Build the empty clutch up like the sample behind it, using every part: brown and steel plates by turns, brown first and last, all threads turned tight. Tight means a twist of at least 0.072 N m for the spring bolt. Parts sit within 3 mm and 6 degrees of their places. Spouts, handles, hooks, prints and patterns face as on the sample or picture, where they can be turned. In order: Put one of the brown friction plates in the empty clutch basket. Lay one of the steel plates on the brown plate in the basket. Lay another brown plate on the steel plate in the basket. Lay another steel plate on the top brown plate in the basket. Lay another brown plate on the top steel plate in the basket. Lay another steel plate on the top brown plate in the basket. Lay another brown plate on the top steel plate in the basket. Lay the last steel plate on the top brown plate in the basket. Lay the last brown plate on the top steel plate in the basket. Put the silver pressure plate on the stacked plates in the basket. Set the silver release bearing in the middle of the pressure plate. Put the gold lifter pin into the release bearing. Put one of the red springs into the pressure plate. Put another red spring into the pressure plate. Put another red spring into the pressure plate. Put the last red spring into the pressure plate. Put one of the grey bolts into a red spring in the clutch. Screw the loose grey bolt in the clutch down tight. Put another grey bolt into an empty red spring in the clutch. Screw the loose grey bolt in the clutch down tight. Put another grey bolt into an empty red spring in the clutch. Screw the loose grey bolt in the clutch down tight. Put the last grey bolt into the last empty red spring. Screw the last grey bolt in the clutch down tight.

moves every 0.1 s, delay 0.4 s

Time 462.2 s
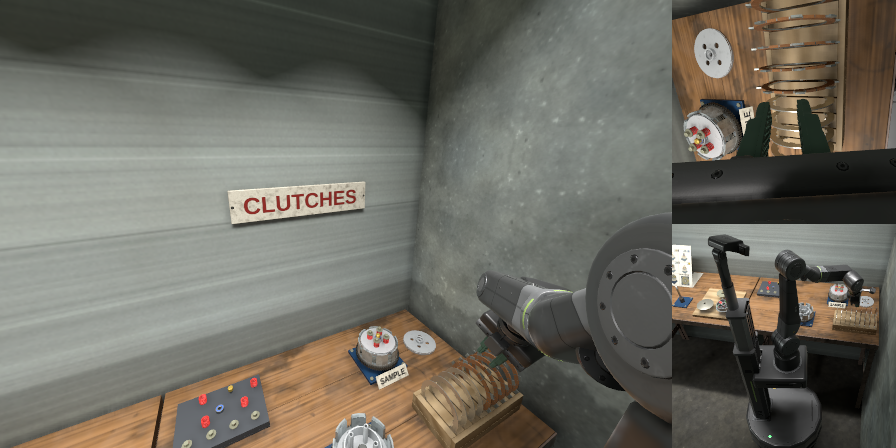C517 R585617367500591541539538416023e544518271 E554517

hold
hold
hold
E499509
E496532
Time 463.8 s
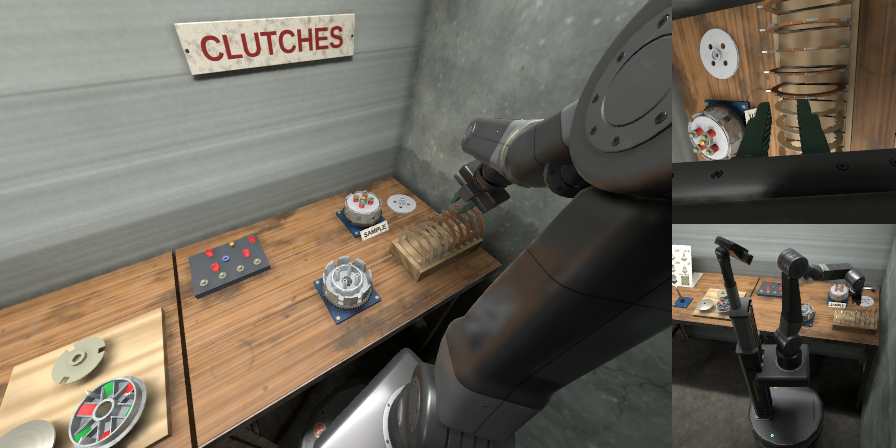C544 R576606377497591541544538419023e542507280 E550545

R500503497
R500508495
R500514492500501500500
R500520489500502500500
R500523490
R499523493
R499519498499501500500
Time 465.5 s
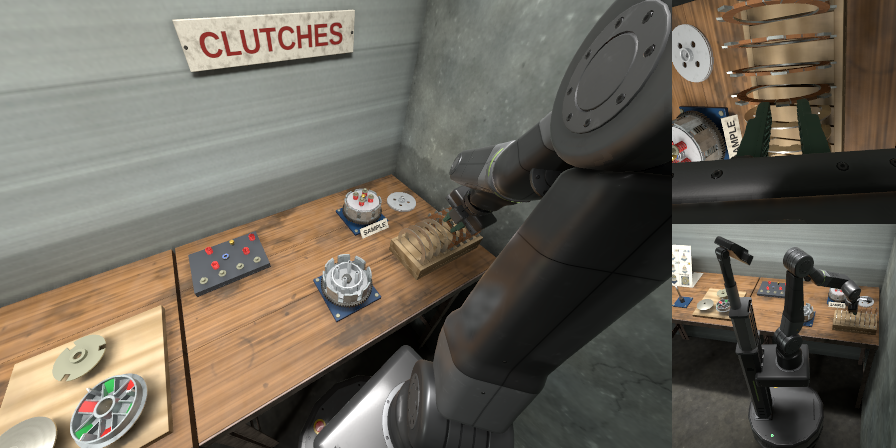C545 R575622373498591541542538418023e543508287 E550545

hold
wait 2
R500491500
R500480500
R500465499
R500452499
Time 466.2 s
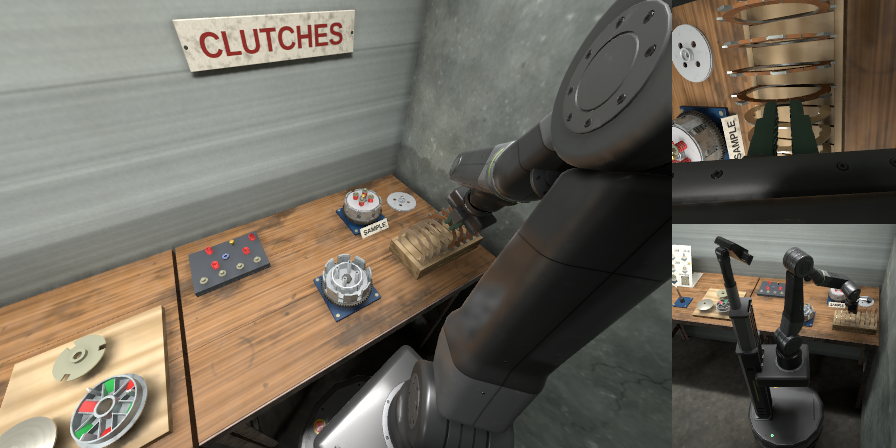C545 R575622373498591541542538418011e543508287 E550545

R500444499
R499443498
R493451495499501504500
R486462491497501508500
R477478486496502513500
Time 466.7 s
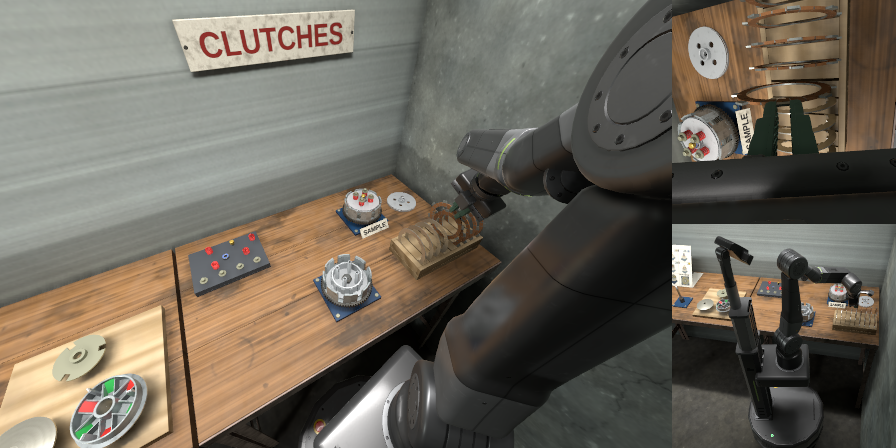C545 R575608373498591541542538418011e541507278 E550545

R469491481495504518500
R464502478494504522500
R461509476493504524500
R461514477492505524500
R463517477492505524500
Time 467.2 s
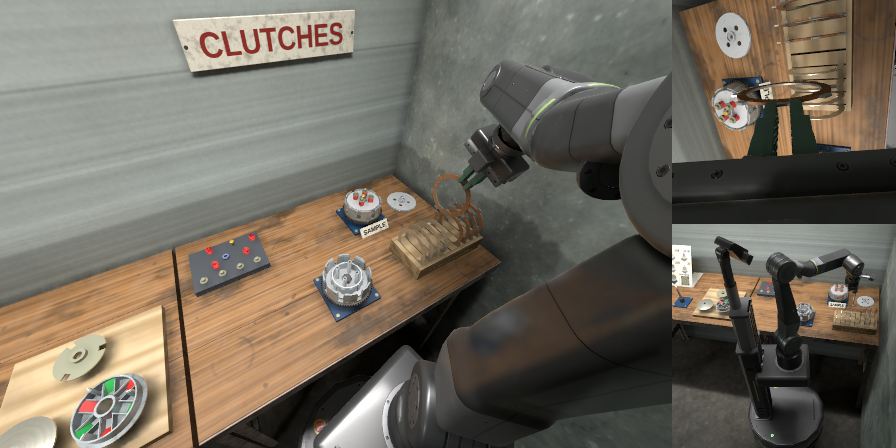C545 R569585370489592538536539416011e538506266 E550545

R465520478492504524500
R467522480493505525500
R468525481493505525500
R470527482492505524500
R472528483492505524500
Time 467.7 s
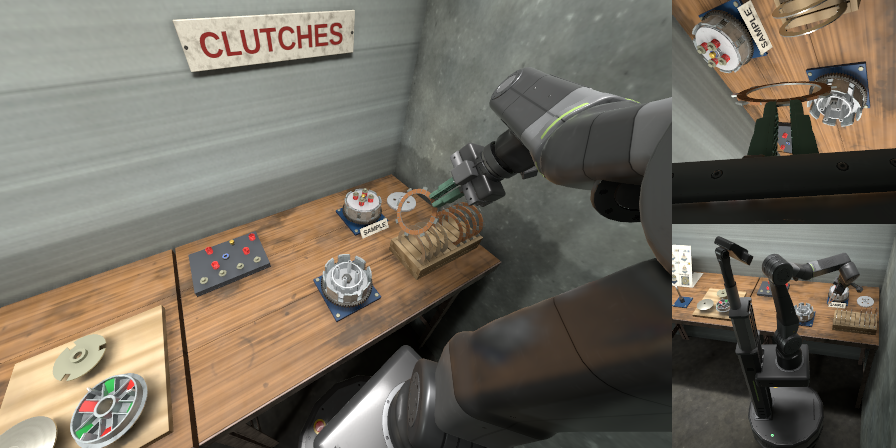C545 R549590358454584530511539409011e537506262 E550545

R474530484493505524500
R475530485493505524500
R475530485492504523500
R477529486493504521500
R480527487494504519500
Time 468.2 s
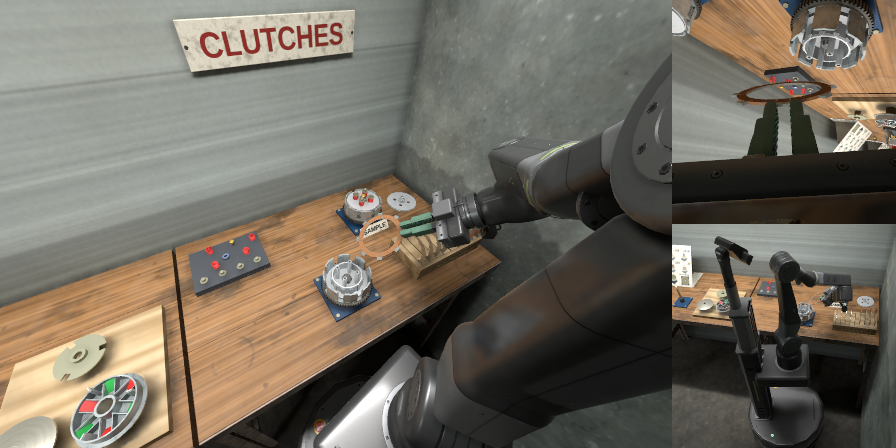C545 R531603348423558526487526404011e540506272 E550545

R486525490496503515500
R491522493497502510500
R495515496
R498509498
R499504498500499500500
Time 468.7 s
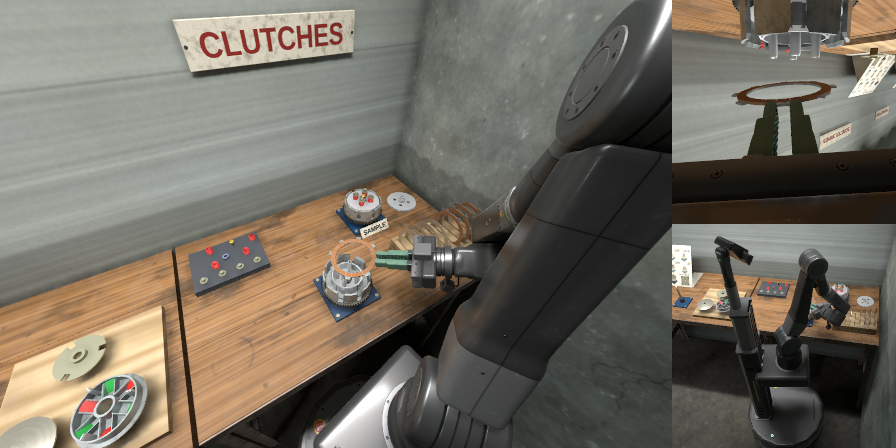C545 R518619341408526528472505404011e556514302 E550545

hold
R500499499500500500500
hold
R500500499
R501503499
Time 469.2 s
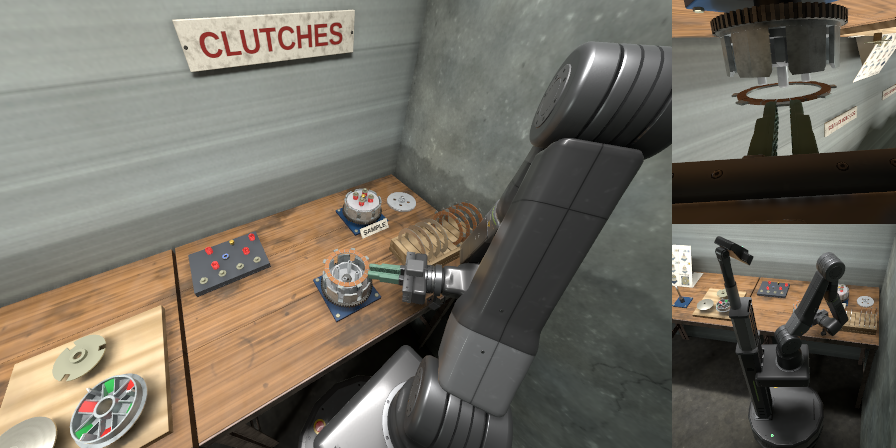C545 R515627339406518529470500405011e564522317 E550545

R501506499
R501509499500499500500
R500511499
R500509499
R500505499500500500512
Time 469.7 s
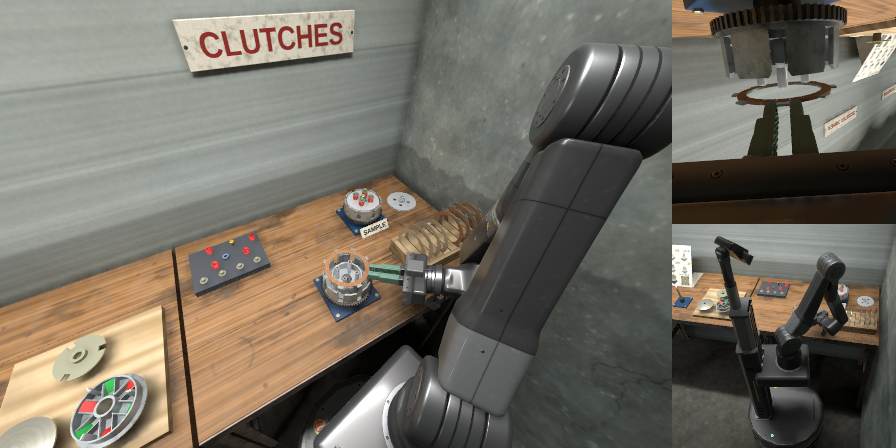C545 R515627339406518529470500405011e565522318 E550545

R500502499
hold
R500500499
hold
hold
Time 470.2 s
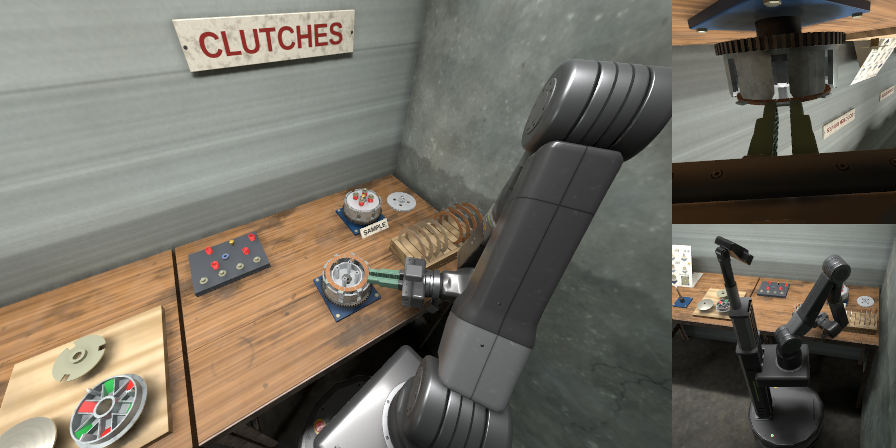C545 R516632339406518528471500404011e568527323 E550545

hold
hold
R501494500501499499500
R502488501501499496540
R504484503501497490540
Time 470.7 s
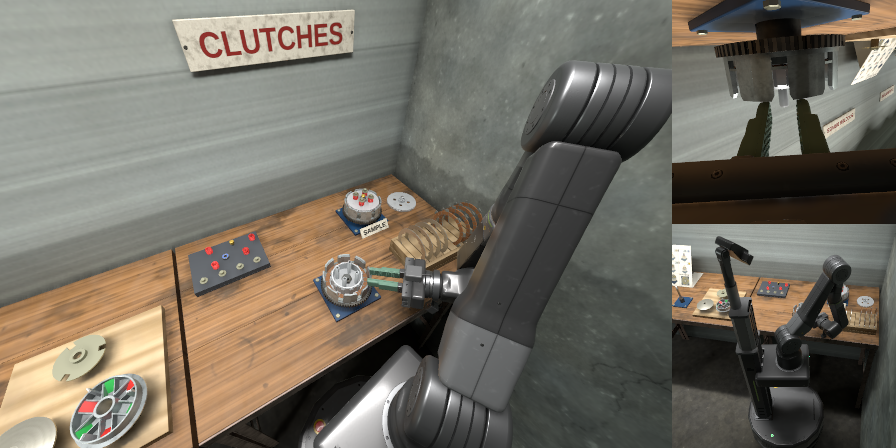C545 R516632339406518528471500404023e568527324 E550545

R507484506502494485540
R510487508502492480540
R512491510502491477540
R514491511503491476540
R515491512503491475540
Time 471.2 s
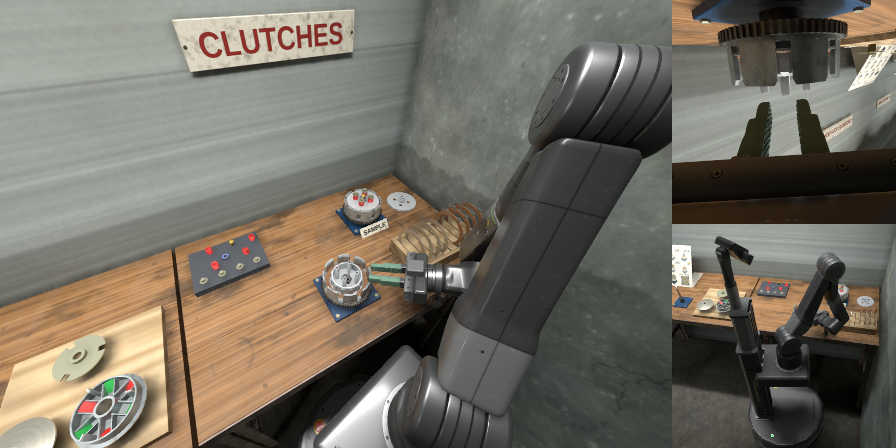C545 R517628339407524526474503404023e562520314 E550545

R515492512503491475526
R515493512503491476500
R517494513503491476500
R518495514503491476500
R518497514503491476500
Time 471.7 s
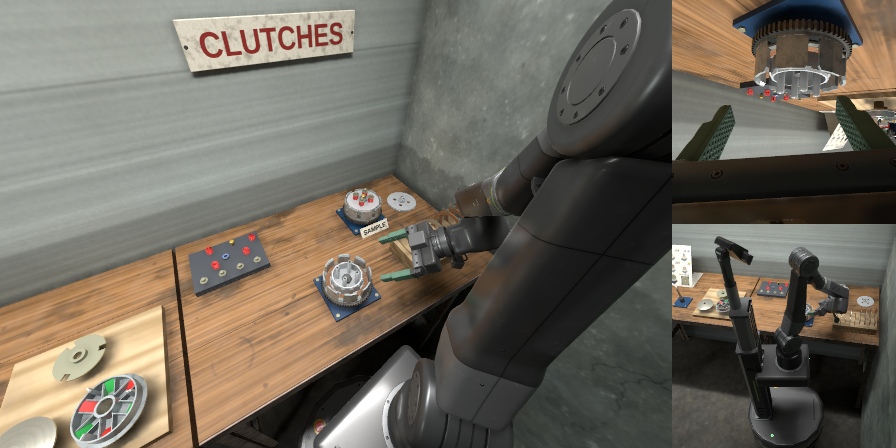C545 R524622345422561513494514401103e545509290 E550545

R518498514503491475500
R519500515503491475500
R520501516503491476500
R521501517503491476500
R520501516503491476500
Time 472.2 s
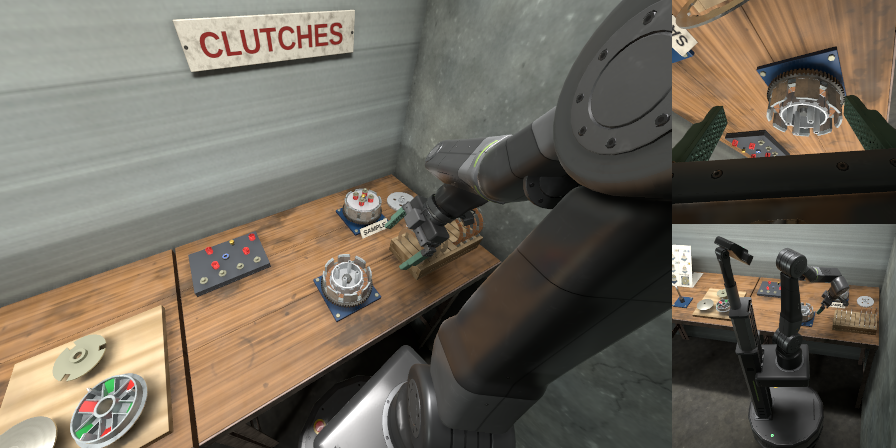C545 R533619353455589506518515403110e539507280 E550545

R517503514503493479500
R514505511502494484500
R509505506501496490500
R504503503501498495500
R502502500
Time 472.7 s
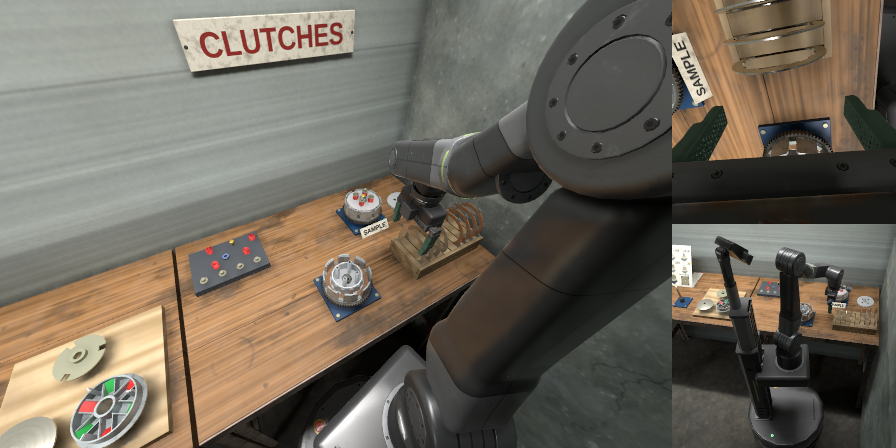C545 R544619361499600506540506409110e537507283 E550545

hold
hold
R501499499
hold
hold
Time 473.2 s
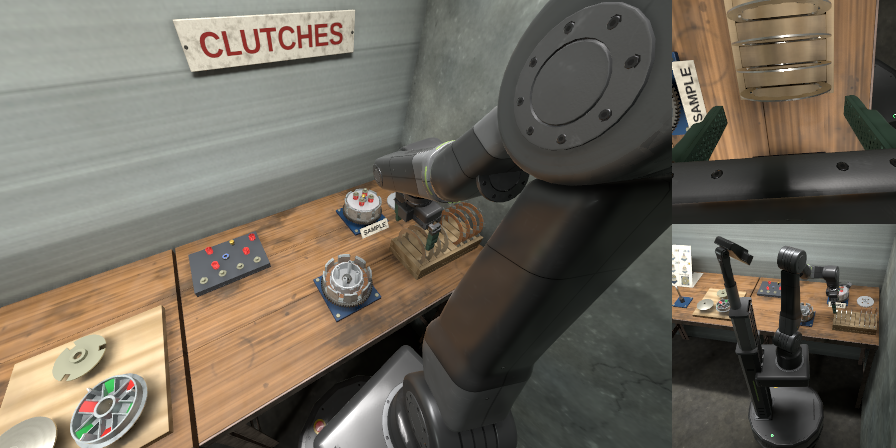C545 R548622365515598508546500411110e535508287 E550545

hold
R501500499
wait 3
R501503499
R501508499
R501515500
R500520500500501500500
R500522499
R501521499
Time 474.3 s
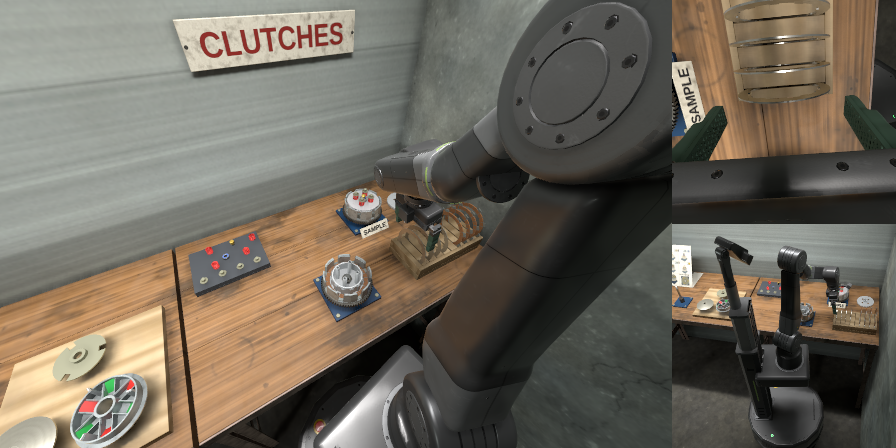C545 R548623365515598508546500411110e535508287 E550545

R501518499500500500500
R500515499
R500511499
R501507500
hold
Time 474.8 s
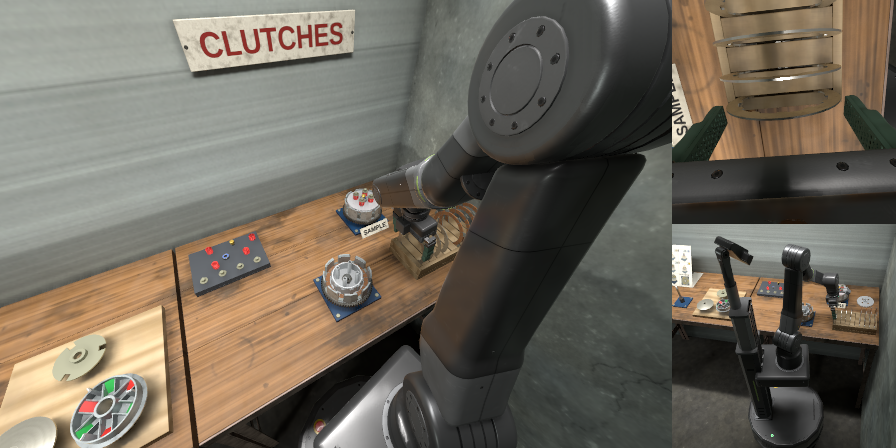C545 R548634365515598508546500411110e534510295 E550545

hold
R500500499500500500460
R500500499500500500460
R500499499500500500460
hold
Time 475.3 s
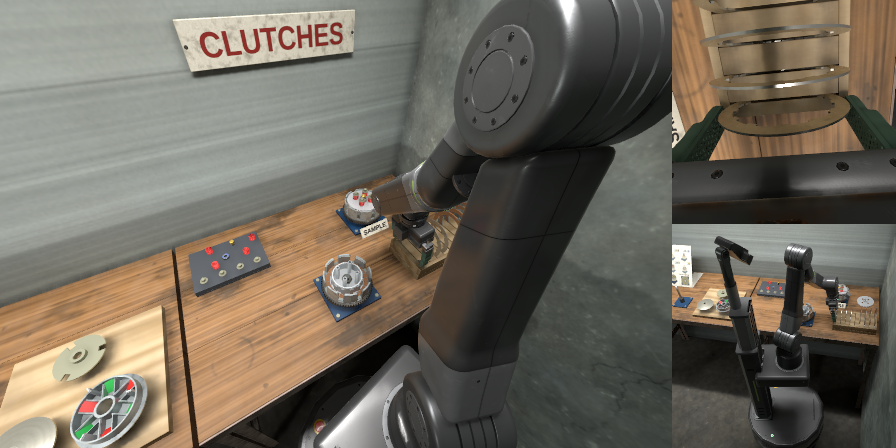C545 R548638365515598508546500411110e533511299 E550545

R501500499500500500490
R501500499500500500490
R500499499500500500490
hold
hold
hold
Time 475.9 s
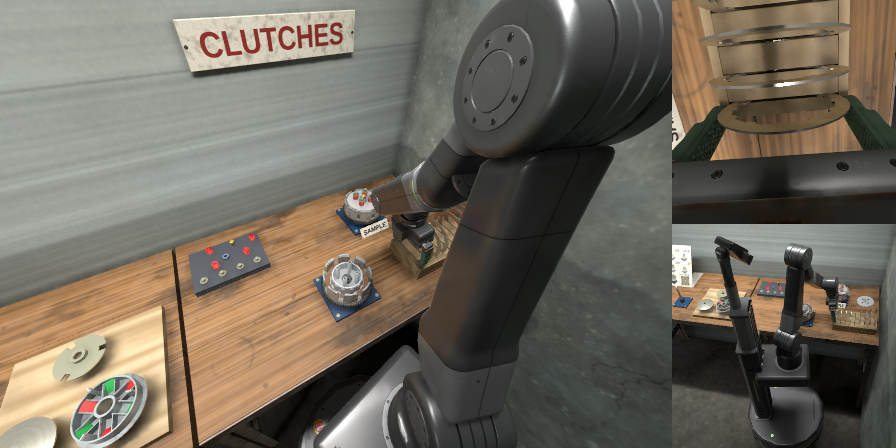C545 R548638365516598508546500411108e533511300 E550545

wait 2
R501492500
R501481499
R500466499
R499455498500500501500
R495457496499501505500
R491466494498502509500
R485481491496504514500
R479494488495505519500
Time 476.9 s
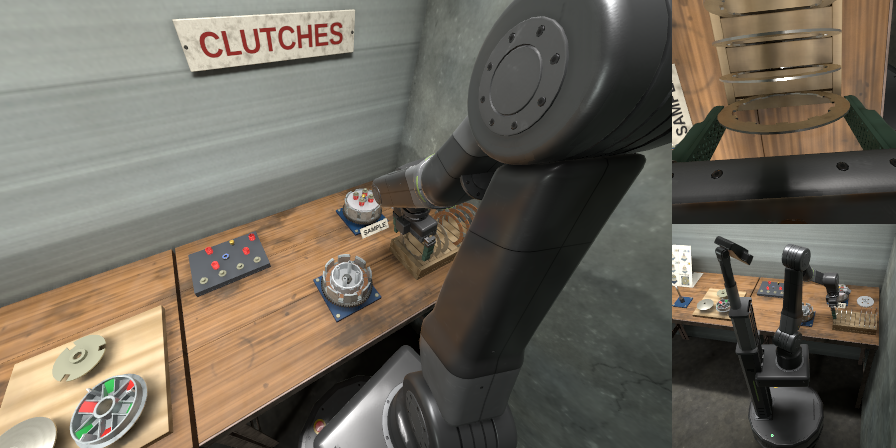C545 R548630365516598508546500411108e534509293 E550545

R476503488494506522500
R474505487494506524500
R474506486494506524500
R474506486494506524500
R474506487494507524500
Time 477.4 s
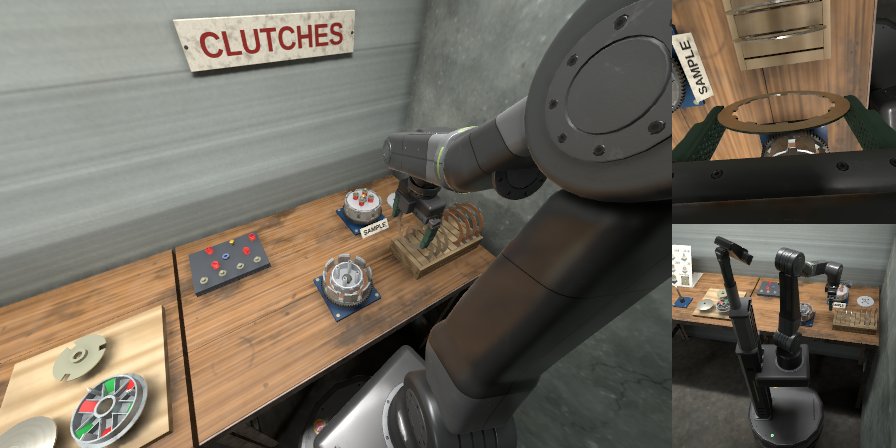C545 R541616361495600503540505409108e537507282 E550545

R474505487494507525500
R475504486494506525500
R476504487494506524500
R476503487494506524500
R476503487494506524500
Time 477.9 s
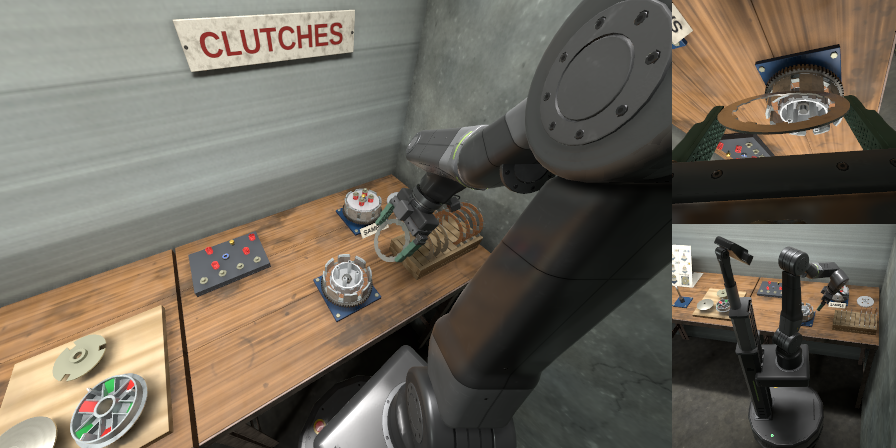C545 R527619355452588496526510404108e539508286 E550545

R476503487494506524500
R477503488494506524500
R480503489495506522500
R483505490496505520500
R487508492497504515500
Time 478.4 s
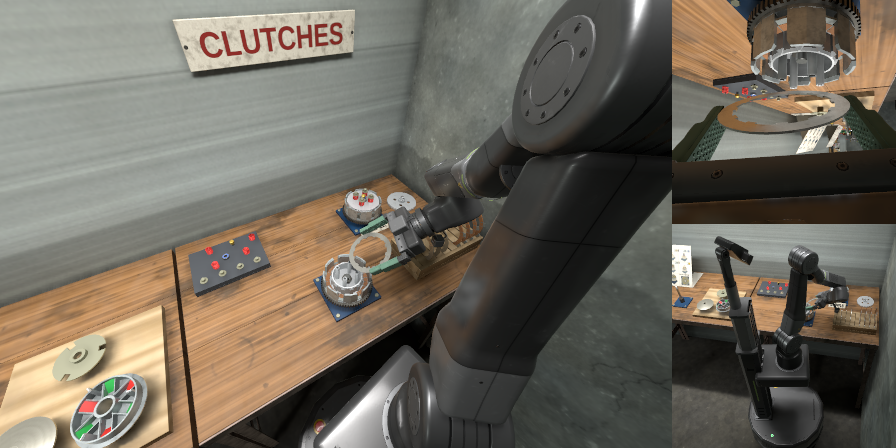C545 R513620348418557497510508401108e543511298 E550545

R491511494497503510500
R496510496
R499507498
R500503498
hold
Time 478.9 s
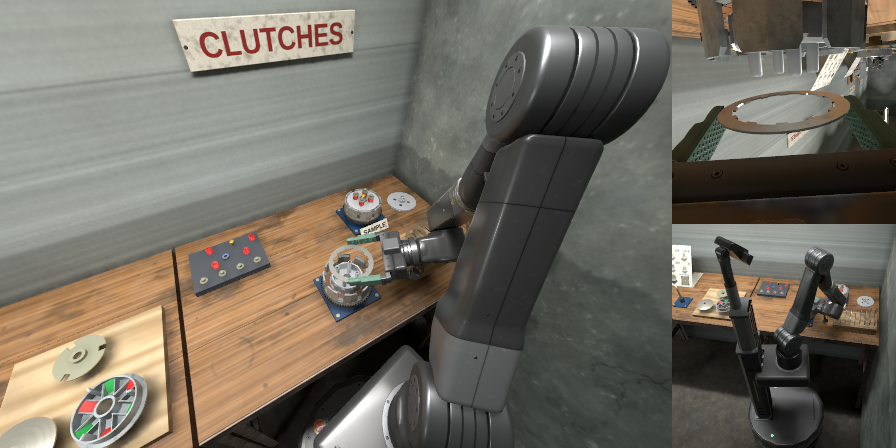C545 R502623343402522503497502400108e550519317 E550545

hold
hold
R500502499500500501500
R500506499
R500509500
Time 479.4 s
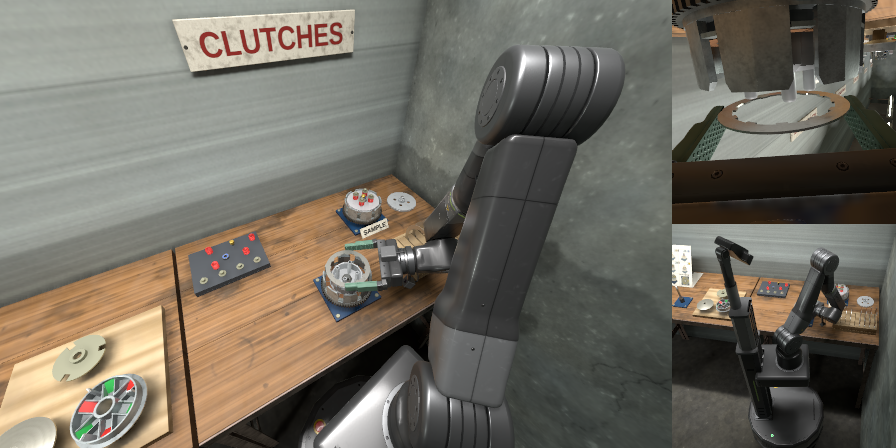C545 R501627342402518504496500400108e551523324 E550545

R500511499
R500509499500499500500
R500506499500499500510
R500502499500500500500
hold
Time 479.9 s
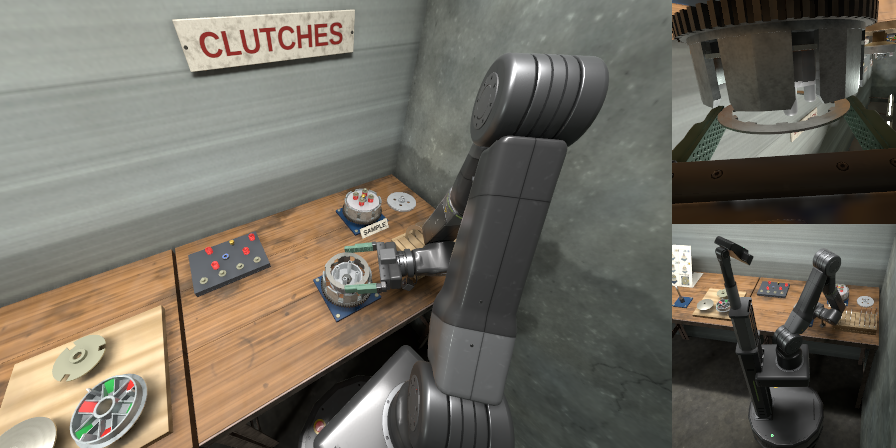C545 R501630343402517504496500400108e552526327 E550545

hold
hold
hold
R501490499
R501480499500500500460
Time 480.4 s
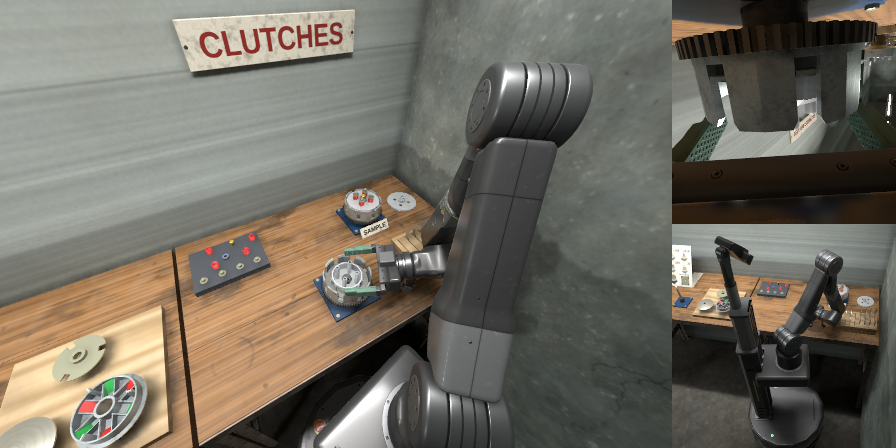C545 R501632343401517503497500400110e552528331 E550545

R505469500501500498460
R511463503503500494460
R521469506506499489460
R531481510508499484460
R540492515509499480460
R544499517511498477460
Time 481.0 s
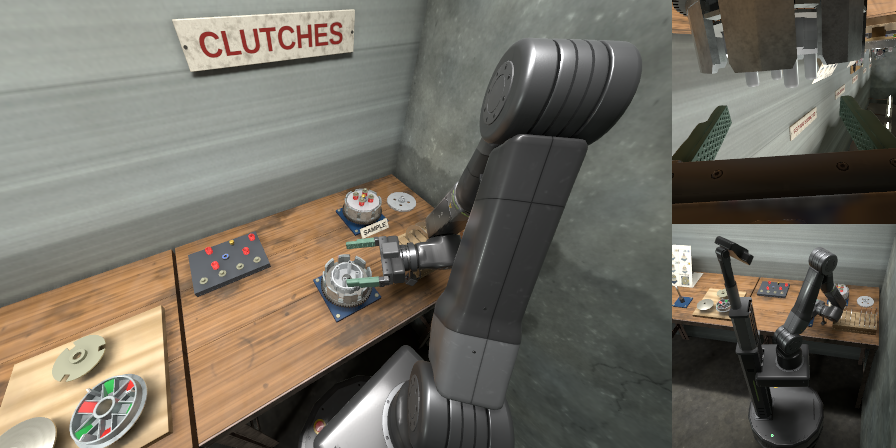C545 R502622343402519503497501400091e551521321 E550545

R547502518512498476460
R548501518511499475481
R548501518511499475500
R548501518512498475500
R549501518512498475500
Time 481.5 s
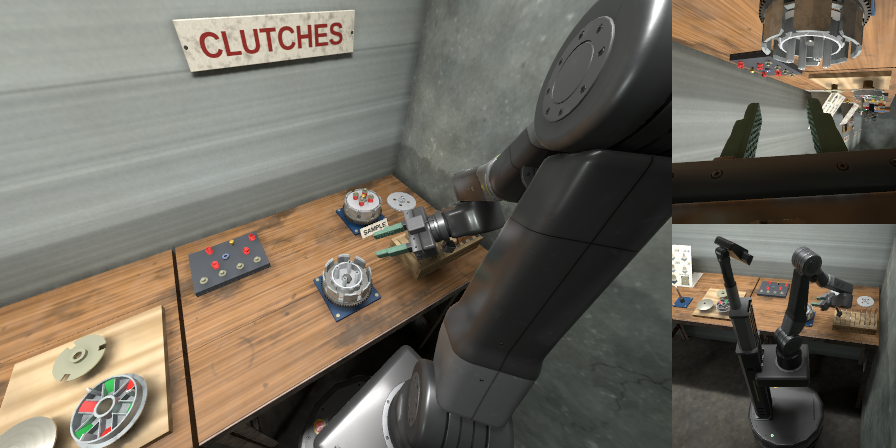C545 R522615350415551507503517402032e547510296 E550545

R550500519511498475500
R550499519511498475500
R550499519512499475500
R550499519512499475500
R548498519511498475500
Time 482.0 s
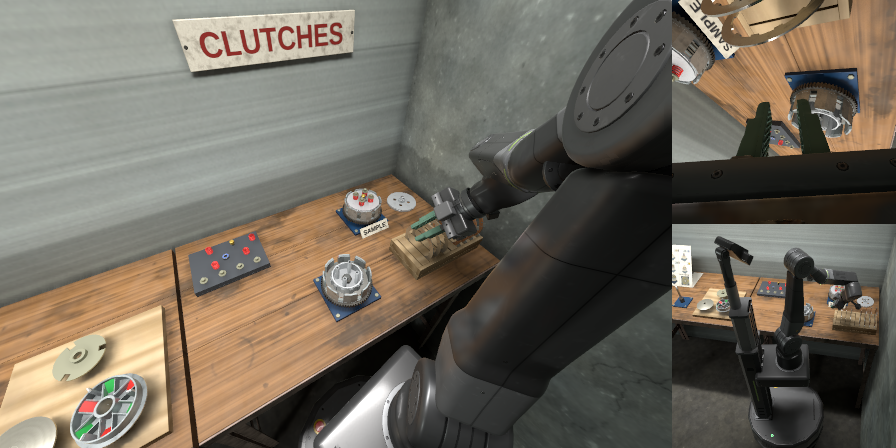C545 R549615360446582519517533407023e545508286 E550545

R541500517509498479500
R532502514508499483500
R520504509505500489500
R509504505502500494500
hold
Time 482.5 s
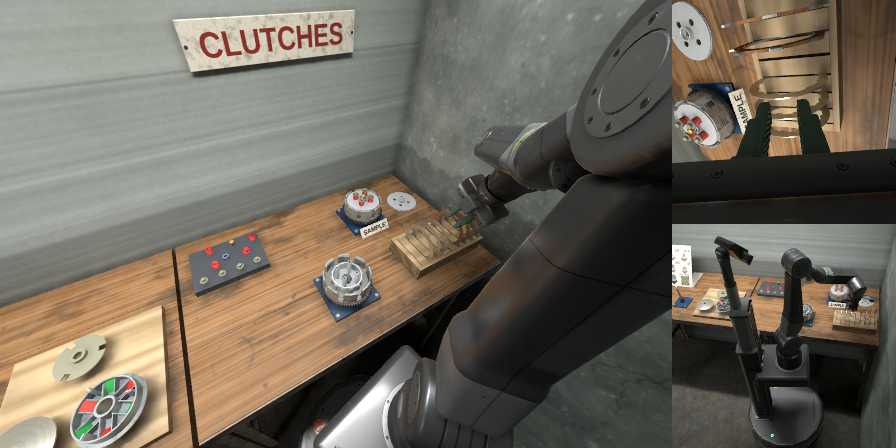C545 R575614370485592536536539415023e544507283 E550545

hold
hold
hold
hold
hold
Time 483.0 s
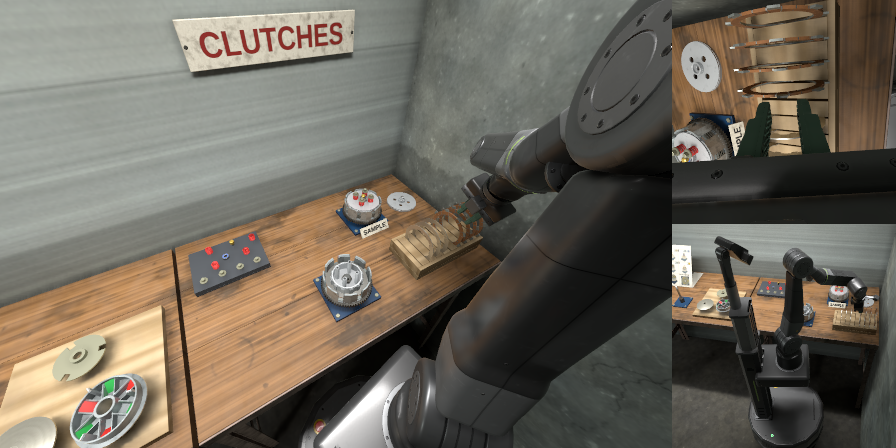C545 R583615374498591541542538418023e544508285 E550545

R500501499
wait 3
R499502501
R499505502501499500500
R498509504
R498511505
R497510504
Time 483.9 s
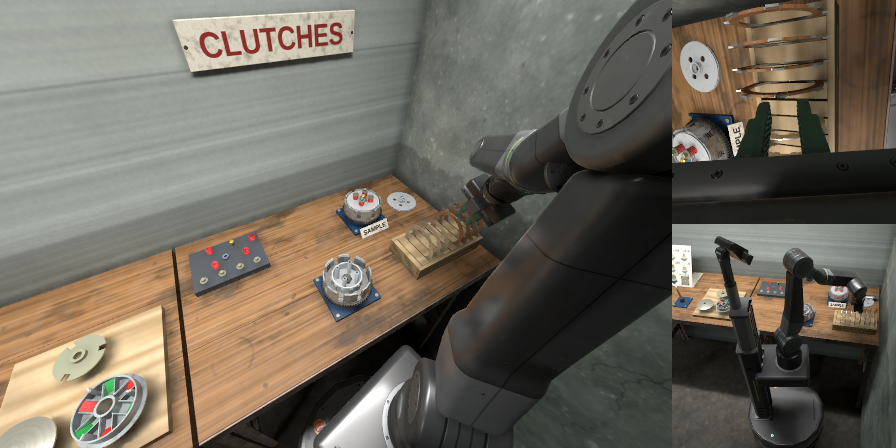C545 R583616374498591541542538418023e544508285 E550545

R498508503
R498505502
R499503501
hold
hold
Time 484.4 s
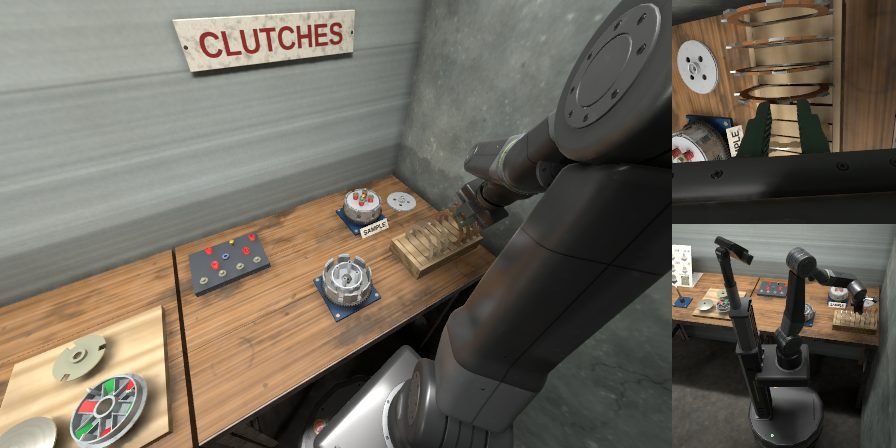C545 R582620376498591542543538418023e546509289 E550545

R500499499500500500477
hold
hold
hold
hold
hold
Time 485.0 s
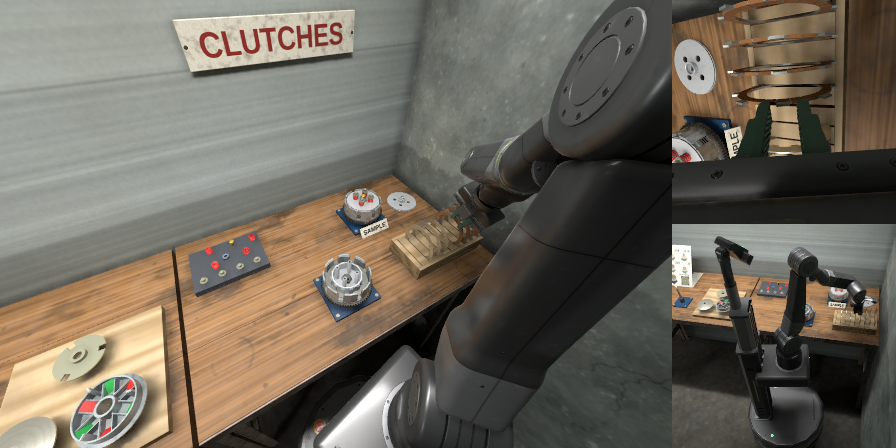C545 R581622377498591541543538418023e546509291 E550545

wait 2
R500491499
R500479499
R500462499
R500448499
R498442497500500501500
R494445495499501503500
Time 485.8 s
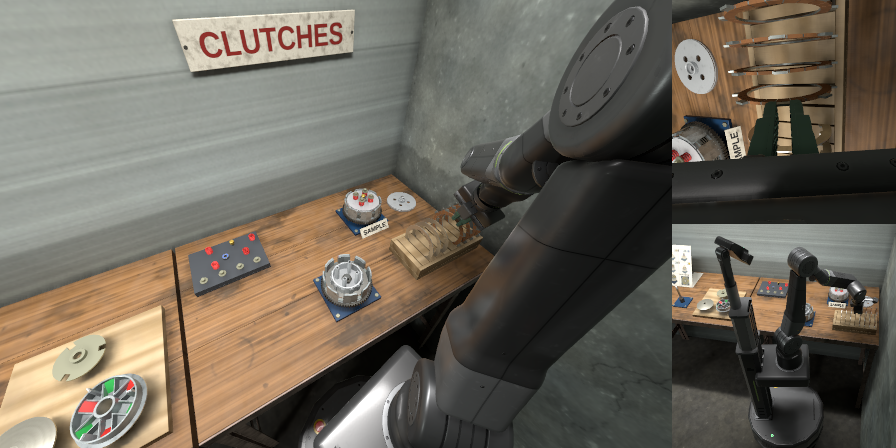C545 R581621376498591541543538418011e546509290 E550545

R486458490498502508500
R476473485496502513500
R466489479494503518500
R459501474493504523500
R456507473492505525500
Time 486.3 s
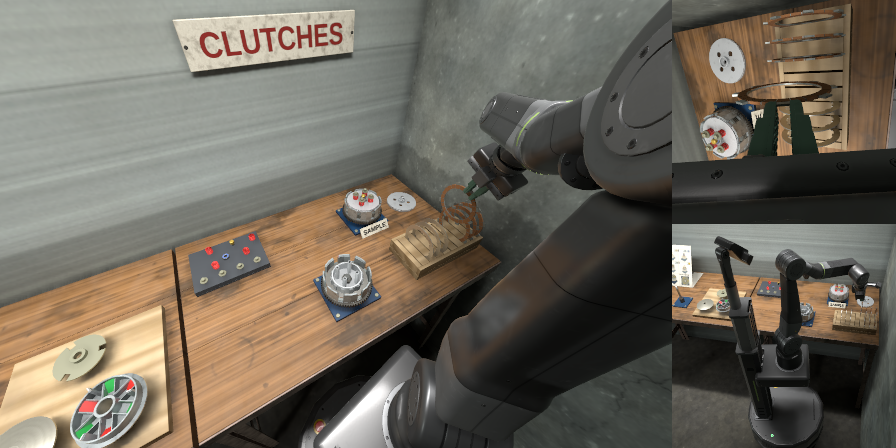C545 R580594376496591541542539418011e541507276 E550545

R456511473492505526500
R457515474492505526500
R459518475492504526500
R461521477492504526500
R464525478492505526500
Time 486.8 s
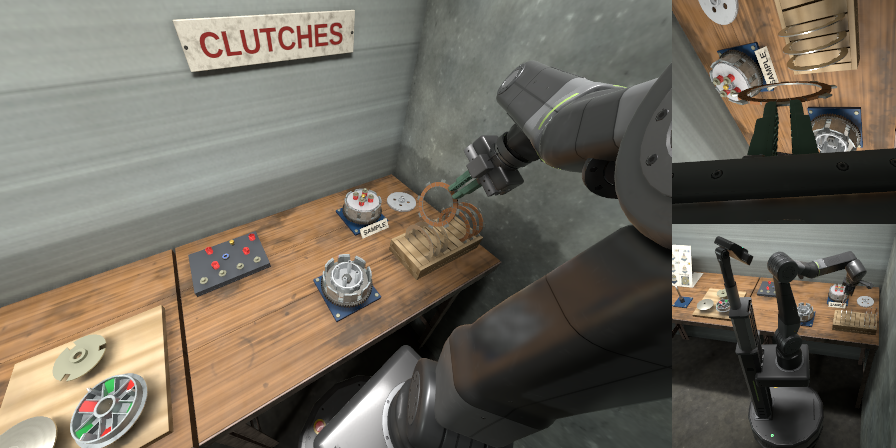C545 R562589365467589533521541411011e538506268 E550545

R466528479492505526500
R467530480491505526500
R468532481491505525500
R470532481492505525500
R472531482493505524500
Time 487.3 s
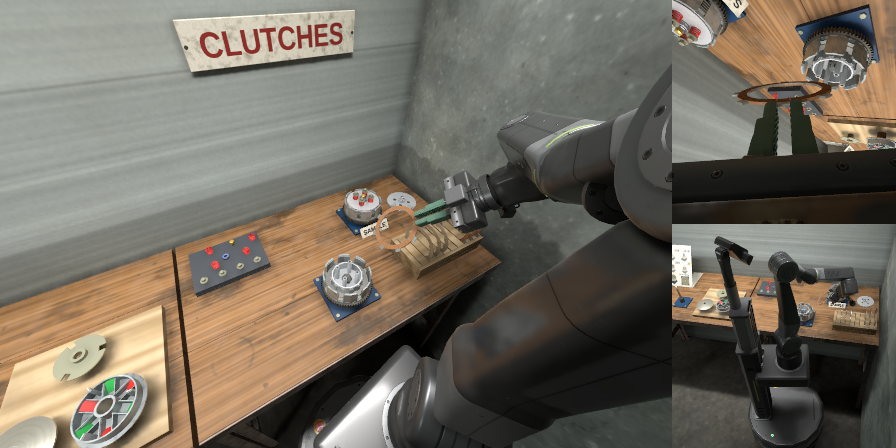C545 R540599352432568527495532405011e539506270 E550545

R475530484493504521500
R480527487494503516500
R487524491496502511500
R493517495498501506500
R498510498
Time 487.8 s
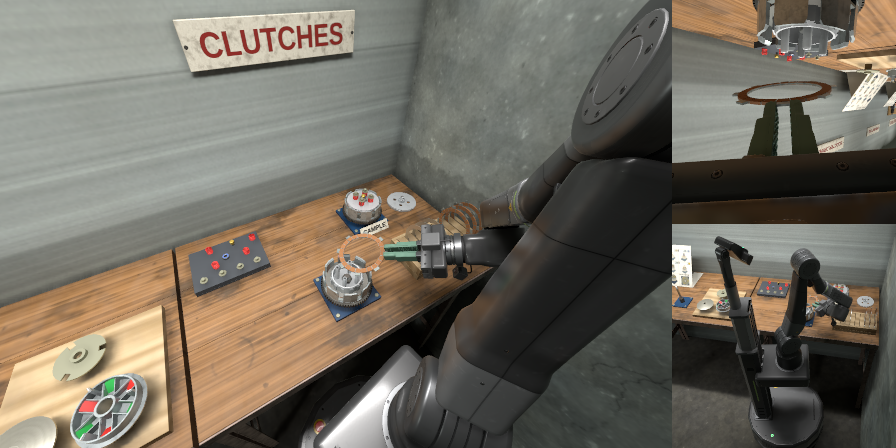C545 R522615342410533527476511404011e552510294 E550545

R499504498
hold
R500500499
hold
hold
